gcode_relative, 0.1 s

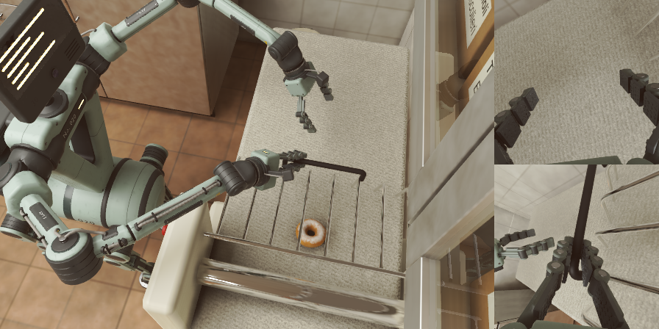R 733 2 154, 56 64 -53, 1 -64 -77, 13. L 774 189 112, 54 -14 -83, -26 -97 0, 116. Camera 727 -576 1090, -11 50 -86, 98 22 0

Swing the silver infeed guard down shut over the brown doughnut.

T1 G91 G1 X0.0 Y2.2 Z0.3 A0.1 B-0.1 C0.1 S10.5
